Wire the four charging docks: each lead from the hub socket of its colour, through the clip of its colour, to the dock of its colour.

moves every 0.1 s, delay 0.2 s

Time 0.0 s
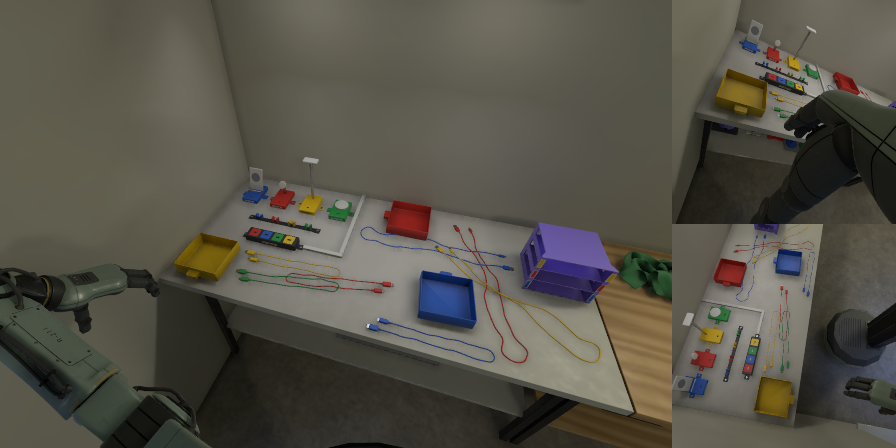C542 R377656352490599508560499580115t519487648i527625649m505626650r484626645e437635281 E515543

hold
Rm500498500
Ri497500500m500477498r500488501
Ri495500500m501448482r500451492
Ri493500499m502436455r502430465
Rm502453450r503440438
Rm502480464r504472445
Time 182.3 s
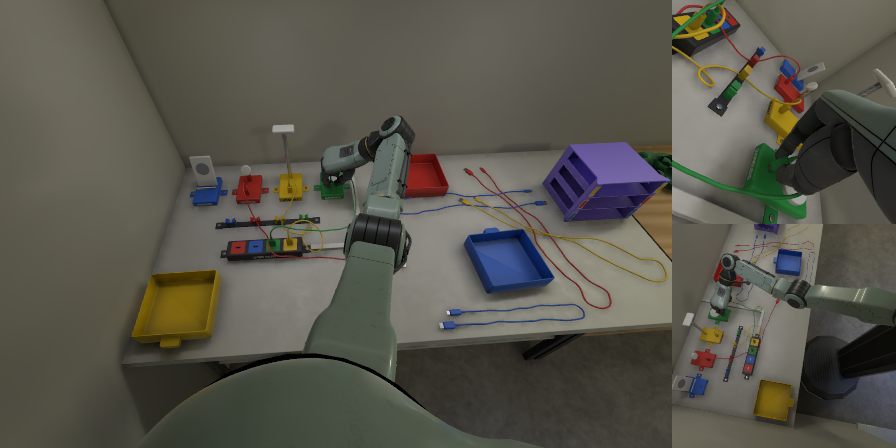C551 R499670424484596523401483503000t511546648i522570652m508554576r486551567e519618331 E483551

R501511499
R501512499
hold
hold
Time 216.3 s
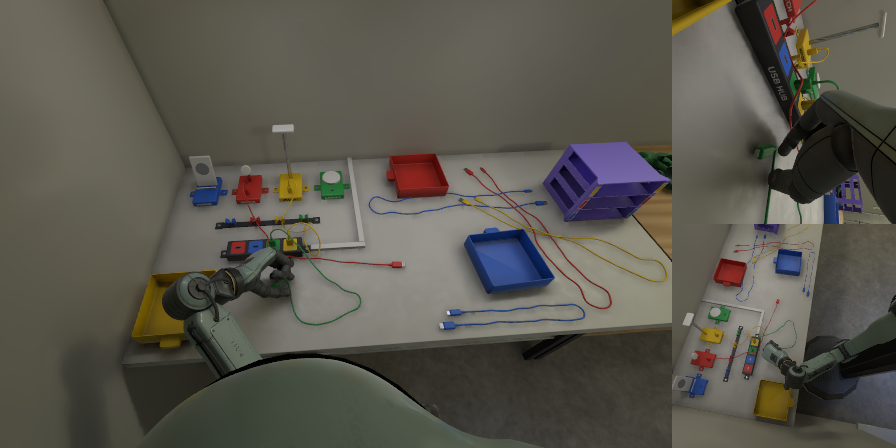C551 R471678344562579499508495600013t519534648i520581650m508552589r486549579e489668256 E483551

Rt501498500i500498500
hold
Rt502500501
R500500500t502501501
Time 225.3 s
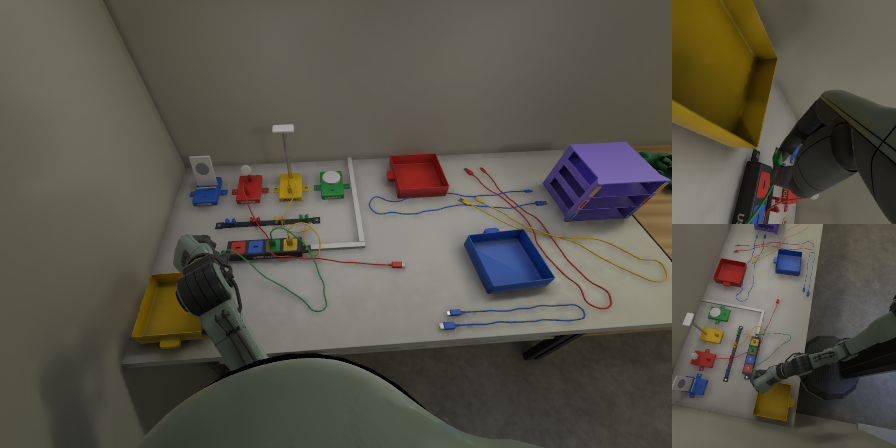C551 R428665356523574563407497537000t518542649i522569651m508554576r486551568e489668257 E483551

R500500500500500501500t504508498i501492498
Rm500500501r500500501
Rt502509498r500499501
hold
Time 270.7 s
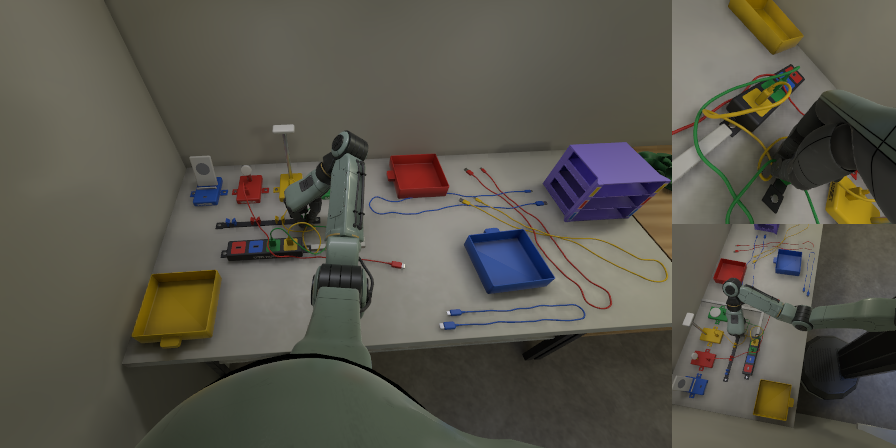C551 R479677393497600506403498475000t520549649i523562651m508554576r486551568e504639318 E483551

hold
hold
R500504500t500509497i501489496m500500501
R499503500t500498499i499501499m500499506r500498505
R499503500t499486500i497514500m500498509r500500508
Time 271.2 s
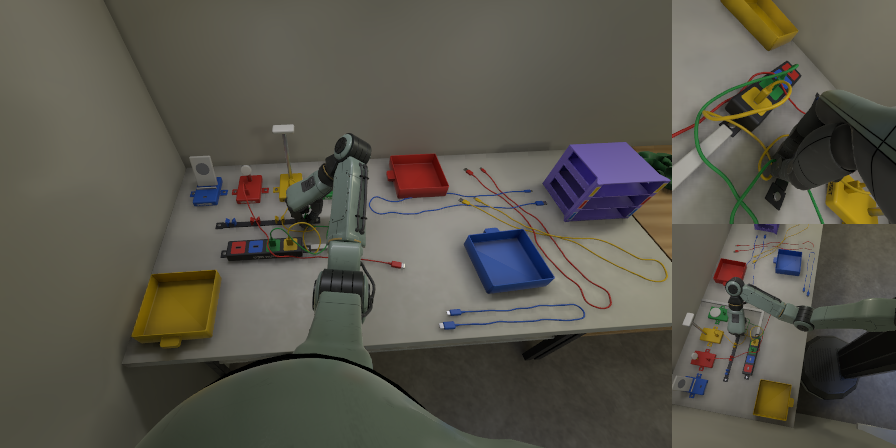C551 R480677393496600507402498478000t520549649i523563651m508554576r486551568e504639317 E483551

Rt500482500i497519499m500500508r500498510
Rt501480501i498519499m500501505r500498508
Rt501481501i499510500m500500503
R501500500502500500500t500484501i500503500m500500503
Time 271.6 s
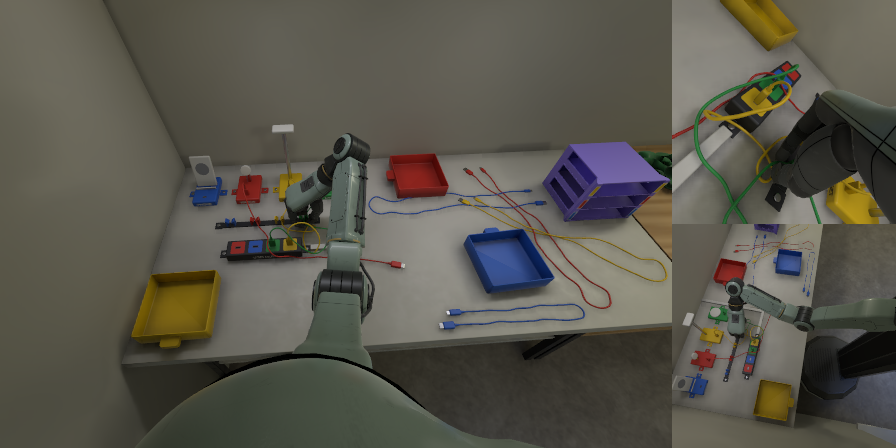C551 R479678393496600507402498478005t519541647i521577650m508553585r487549577e504639317 E483551

R501496499504500501500t500486501
R501490497506501502500i500499500m500500502
R501482495509500502500t500501500
R499476494511496502500t500507500
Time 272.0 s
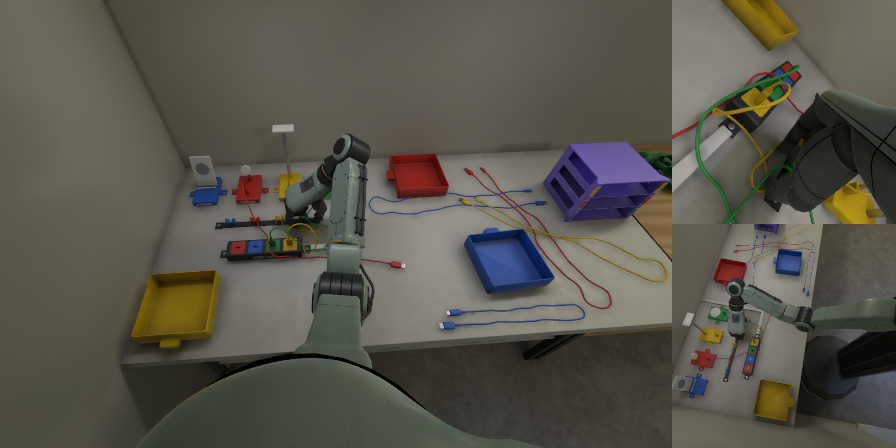C551 R479676392495599511402498478026t520523648i520583650m508553588r487548580e504642314 E483551

R498472494511493503500t500508500m500500501
R498476496508493503500
R498483498506494502500
R498491500503496501500
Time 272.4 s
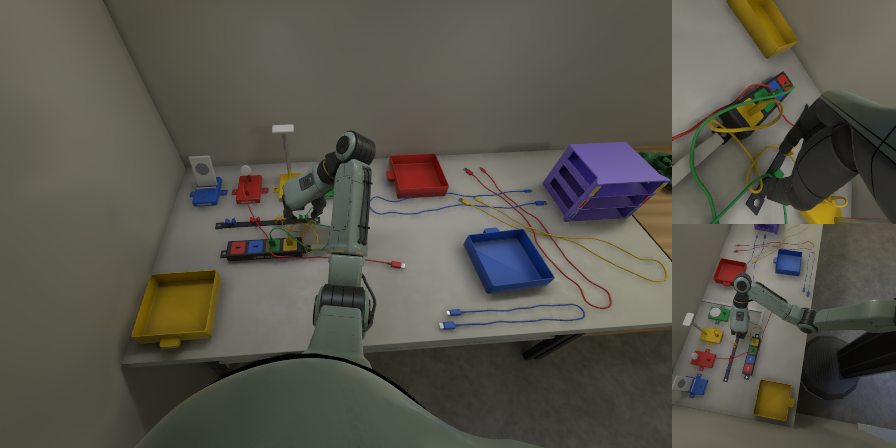C551 R478665390490596526404498472020t520529648i520583650m508553589r487548580e505645311 E483551

R499497500
hold
hold
hold
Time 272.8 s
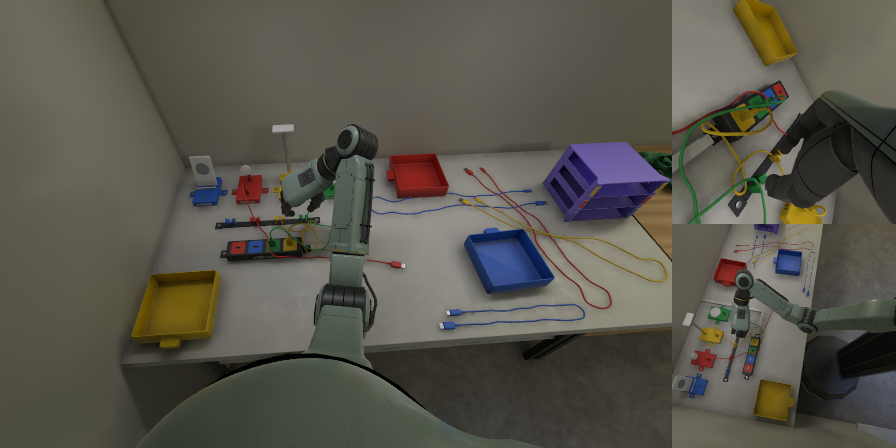C551 R478662390488595529406498467019t520530648i520583650m508553589r487548580e505644311 E483551

hold
R504502498504498501500t500501500i500497500
R508506497508496503500t499503500i500496500
R513510495512495505500i500496500
R516513495515493507500t500503500i500497500
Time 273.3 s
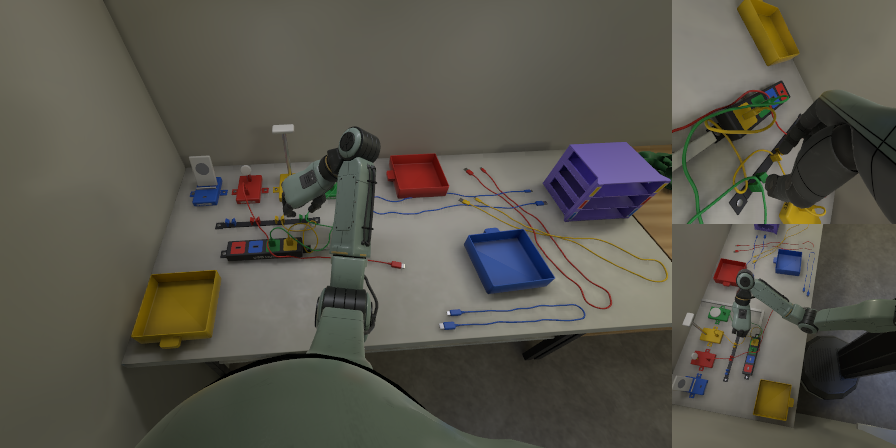C551 R479663390485593534407498464017t520531648i521581650m508553590r487548580e506646309 E483551

R516515496515492507500i500497500r500501499
R514516497512491505500t501505499i501494499m500500497r500501497
R510517499508492503500t500501500i500499500m500499500r500501500
R505516501504494502500t500502500i500498500m500499500
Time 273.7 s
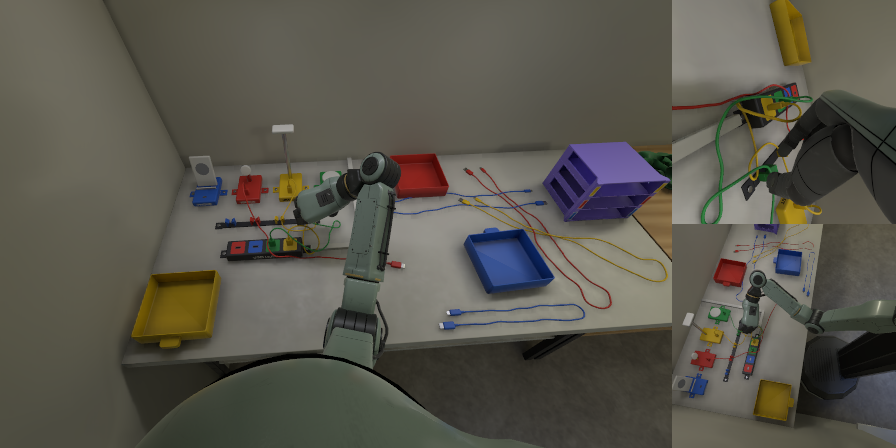C551 R485669389471581550412498453011t520534648i521576650m508553589r487549579e511652300 E483551

R502512501t499499501i499503501m500500502r500499502
R500508500i499503500
Rt500499500
R500501500
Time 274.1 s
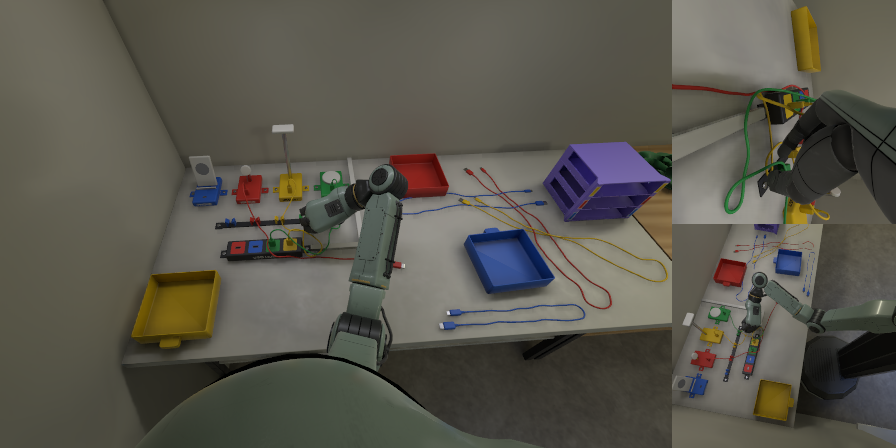C551 R487674389466579552415498448011t519535649i520577650m508552590r487548580e511652299 E483551

Ri500501500
hold
Rt500501500i500500501
Rt500504500i500496500
Ri501495500
Rt500504500i501493499
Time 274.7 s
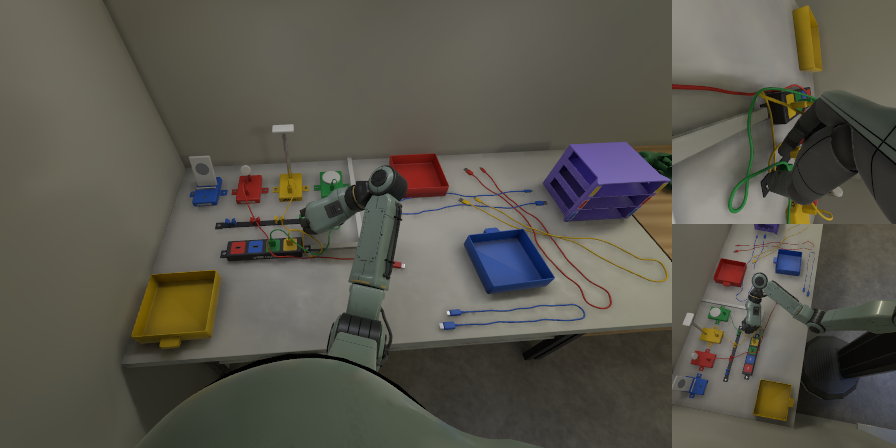C551 R487674389467579552415498448010t520536648i520578651m508553590r487548580e512652299 E483551

Rt500503500i501495500
Rt500503500i500495500
Rt500503500i500496500
Rt500503500i501495500
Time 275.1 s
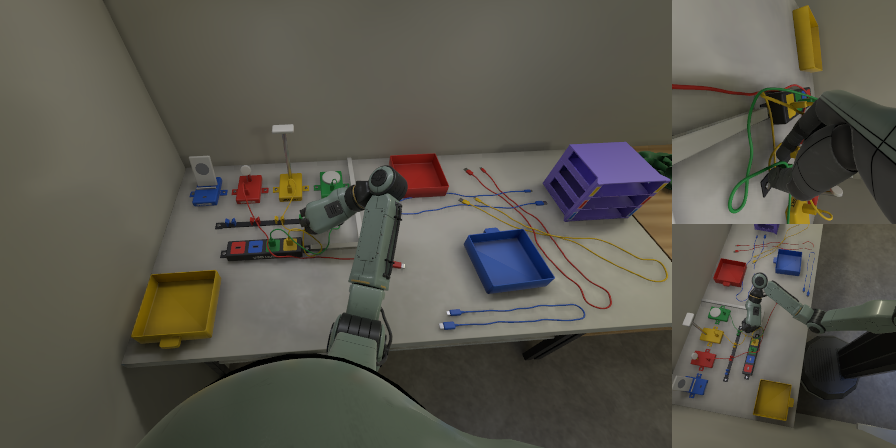C551 R487674389467579552415498448002t520540648i522571650m508553590r487548580e511652299 E483551

Rt500504500i501495500
Ri501495500
Rt499504500i500495500
Rt499504500i500494499
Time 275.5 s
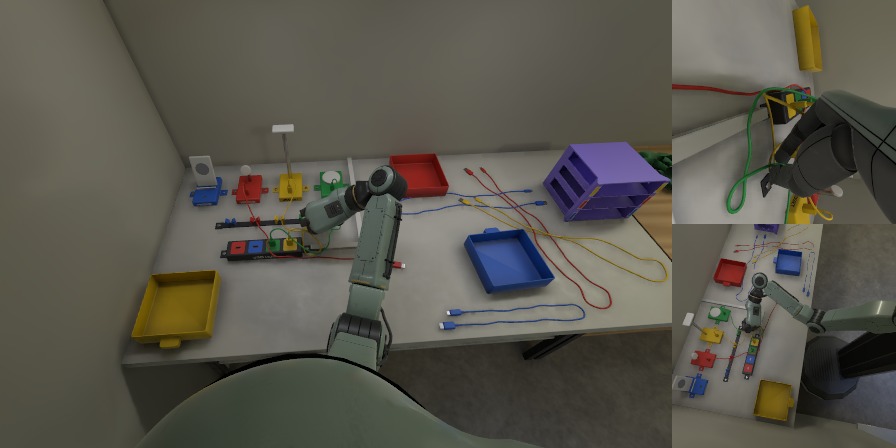C551 R487674389467579552415498448000t520544649i522566651m508553590r487548580e511652299 E483551

Rt500505500i501494499
Rt500506500i501494499
Rt500506500
Rt500504499i500496499
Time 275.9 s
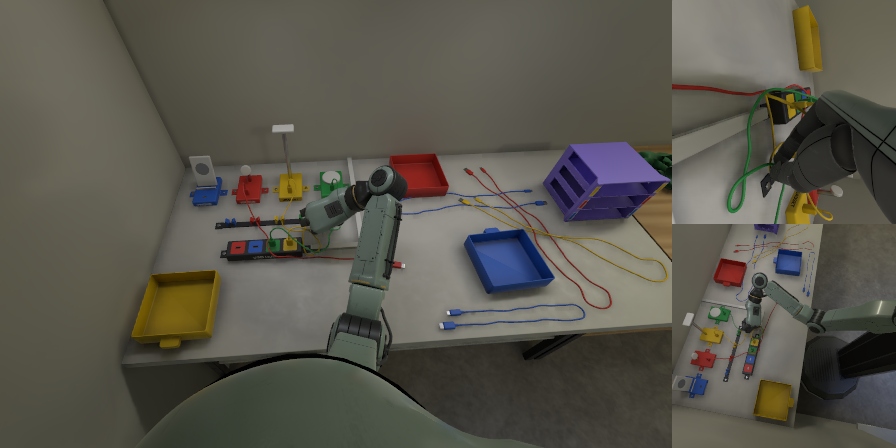C551 R487674389467579552415498448000t520546650i522563651m508553590r487548580e511652299 E483551

Rt500508497i501491497m500500498r500501498
Rt501512495i502487496m500499496r500500496
Rt502514495i503486495
Ri502487495m500500496r500500496
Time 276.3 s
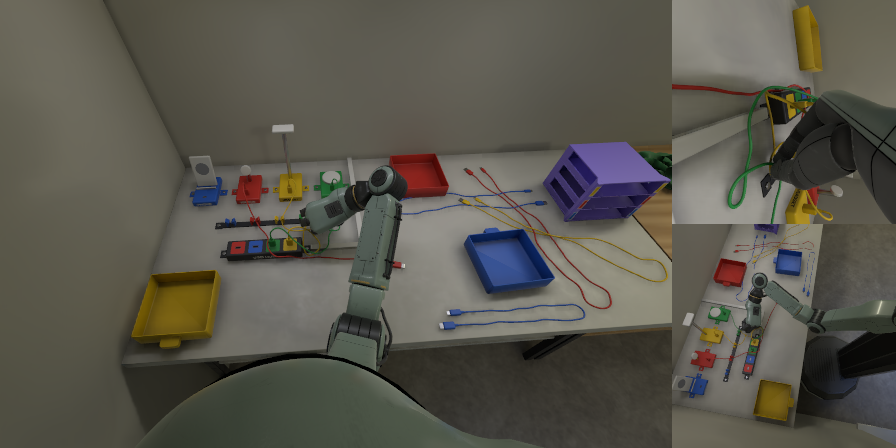C551 R487674389467579552415498448000t519547649i522561650m508552588r487549578e511652299 E483551

Rm500500496r500500497
Rm500500496r500500497
Rt502512496m500500496r500501497
R499499500m500500496r500501497
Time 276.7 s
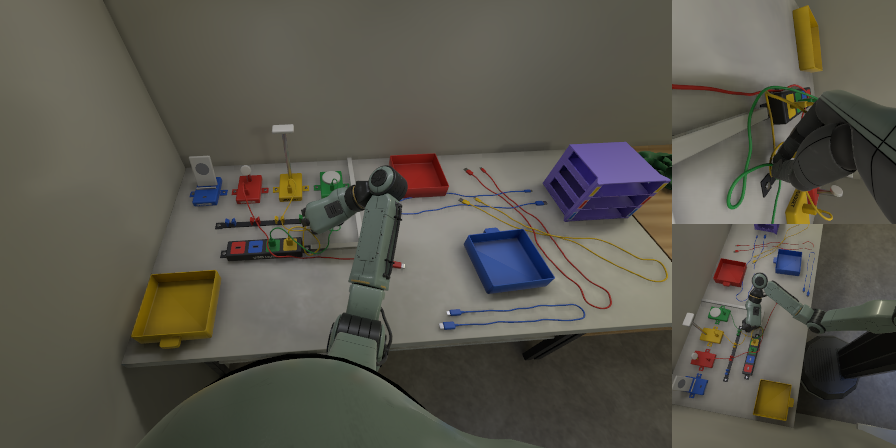C551 R487674389467579552415498448000t518548649i523561650m508552583r487548574e511652299 E483551

R496497501498503499500m500500496r500501497
R492495502495506497500m500500497r500501497
R488493503492509496500m500501497r500501497
R486492504489512495500r500501498
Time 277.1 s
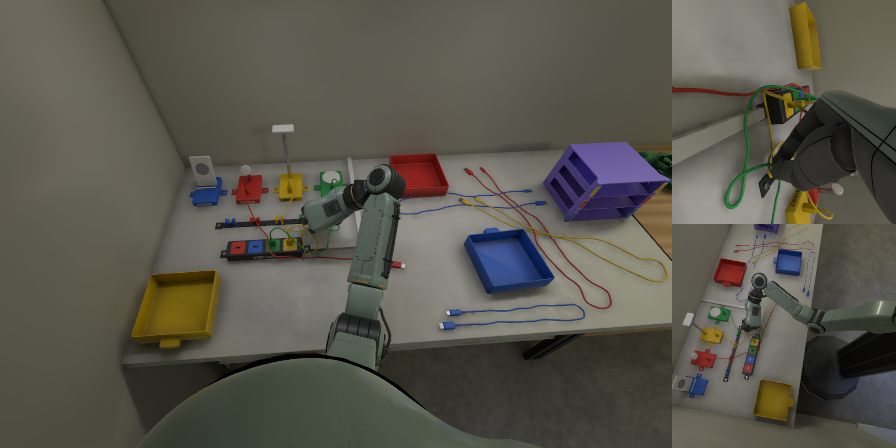C551 R485673389471582550412498452000t518548649i523561650m508552578r487550570e510652300 E483551

R485495505488512495500m500502499r500501498
R486498505488511496500m500501499r500501499
R489499505490510496500
R492499504493507497500
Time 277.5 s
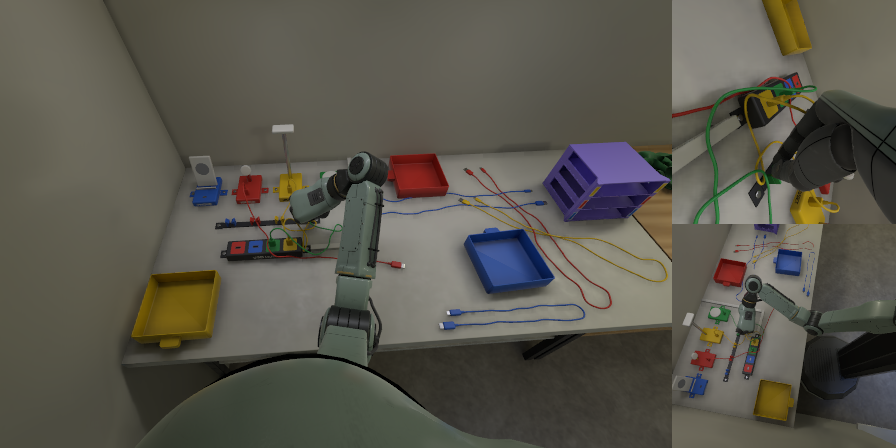C551 R480672391485591538405497469000t518548649i523561650m508554576r486551567e506650304 E483551

R496499501496503499500
R499499500499501500500
hold
hold
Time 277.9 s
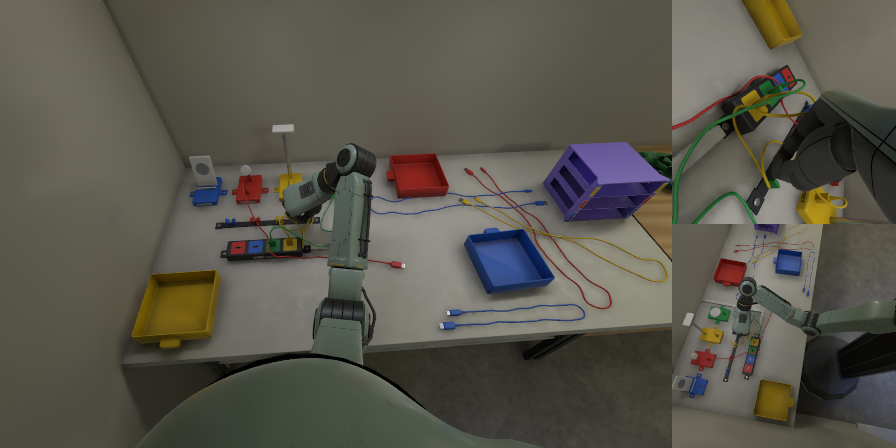C551 R478671392490594532403498475000t518548649i523561650m508554576r486551567e505648306 E483551

R503499500500505500500t503510497i502490497m500500501r500500501
R507497500499511500500t502501498i500501499m500499506r500498505
R511495499499516500500t502490500i499512500m500498509r500497508
R513494500498520500500t501487500i497520501m500500507r500499507
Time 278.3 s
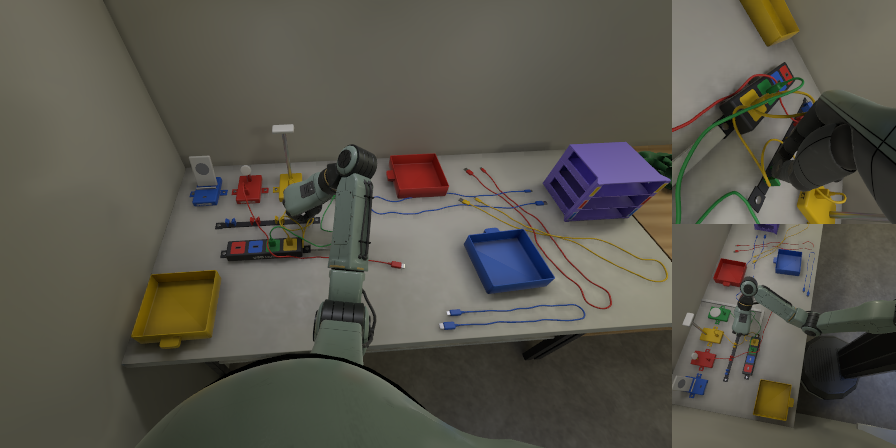C551 R479671392493594533401498483000t518548649i523562650m508553577r487551569e505650304 E483551

R513495500498522500500i498514501m500500508r500499507
R512497500498522500500m500500503r500500505
R509498498498522500500i500500499m500500503
R507499498497522501500m500500502
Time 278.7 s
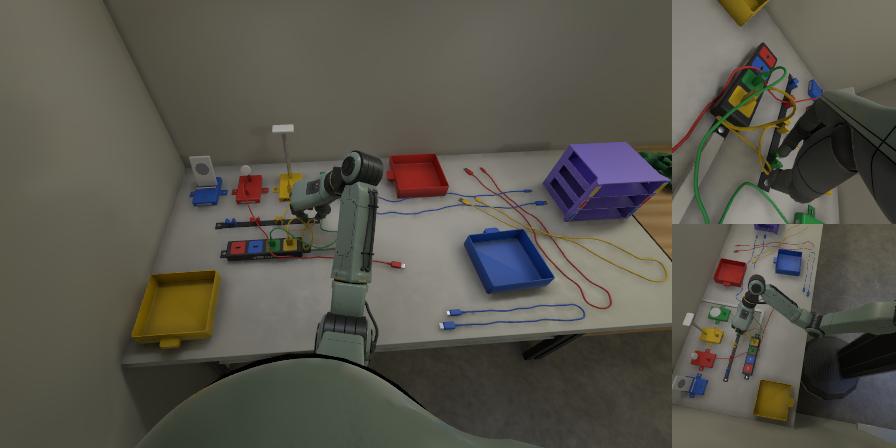C551 R485669392503595530401498516011t519535649i521578651m508552587r487548578e505653299 E483551

R506500498497522501500
R506501498498522501500
R506501498498522501500
R505501498498522501500
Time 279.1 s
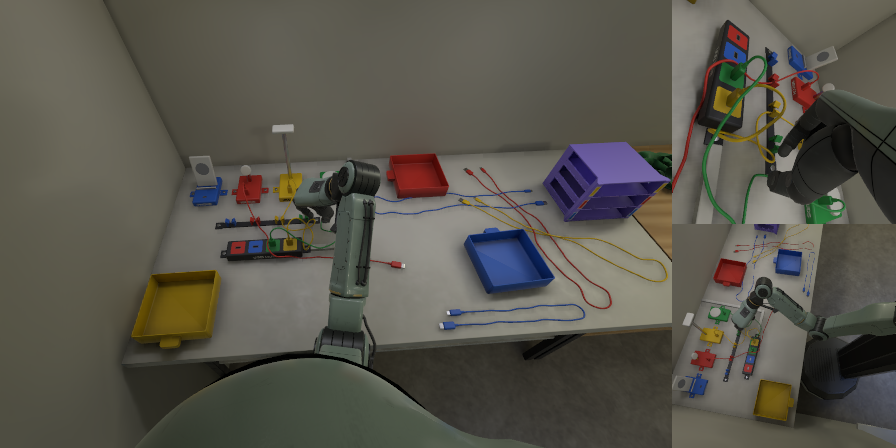C551 R489669390510597524413497549011t519535649i521577650m508552589r487549579e504657293 E483551

R505501498498522501500
R506501498498522502500
R507500498498522502500
R507500498498522502500
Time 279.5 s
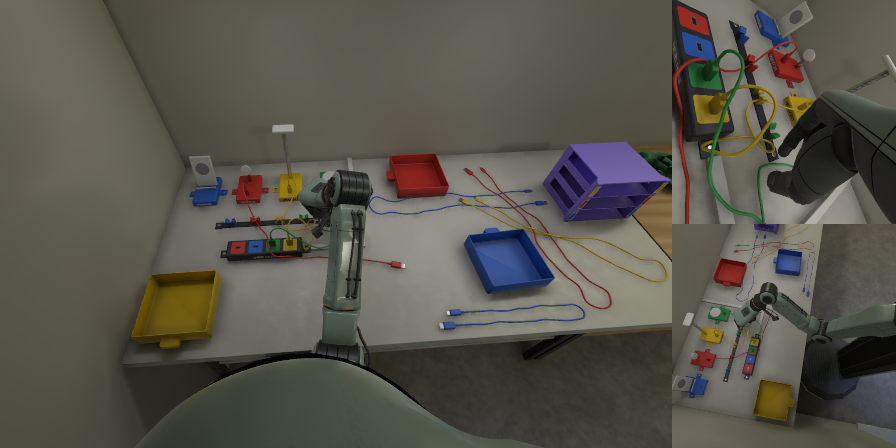C551 R492669389515598516435498576011t519535649i521578650m508552589r487549579e502659289 E483551

R506501498499522502500
R506501498499522502500
R506500497499522503500
R507501497499522503500
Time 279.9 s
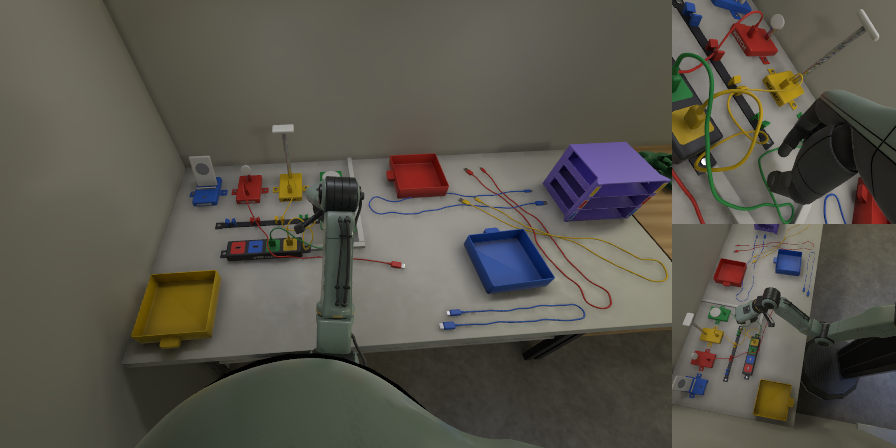C551 R495669388515599508465498594011t519535649i521578650m508552589r487549579e500661286 E483551

R507501498500522502500
R507500498500521502500
R505500498500517502500
R503500499500512501500
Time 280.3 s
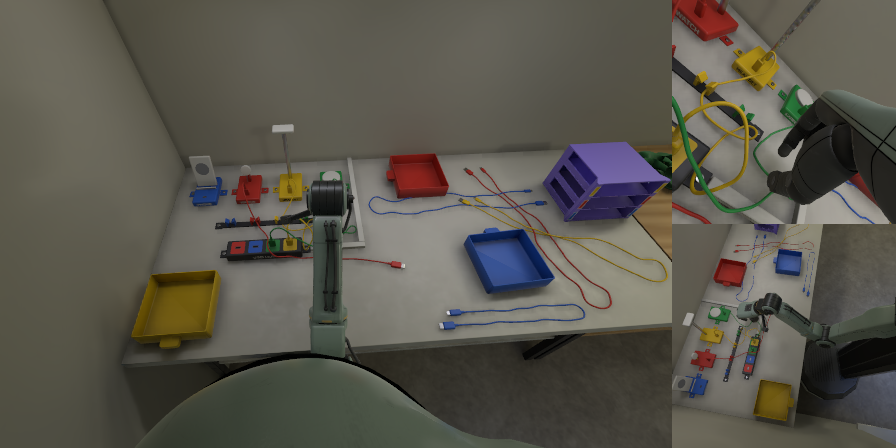C551 R498670387512599502498498600011t519535649i521578650m508552589r487549579e498661284 E483551

R502500499500506500500
R501500500500502500500
hold
R500500500
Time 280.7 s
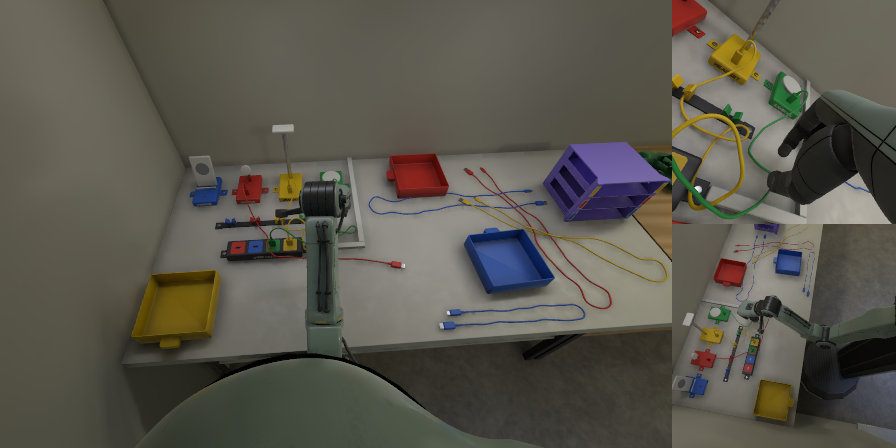C551 R499670386511599501510498599011t519535649i521578650m508552589r487549579e497661284 E483551

R500501499
R501504499500499498500
R501507499501499497500
R501511498501499496500
R502513498502499495500
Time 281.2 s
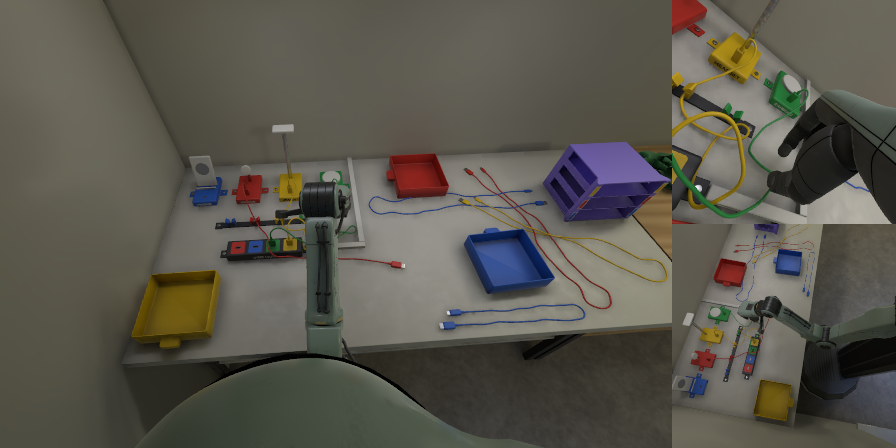C551 R499671386513599501509497600011t519535649i521578650m508552589r487549579e497662283 E483551

R501512499
R500510499
R500508500
R500505500
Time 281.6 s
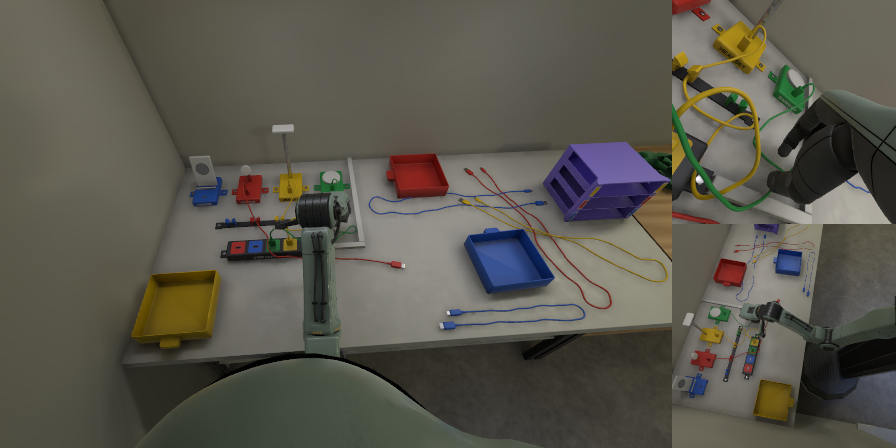C551 R500676386517598504508495600011t519535649i521578650m508552589r487549579e497664278 E483551

R500502500
hold
hold
R500496501499498499500t501499500
R499490501499495499500
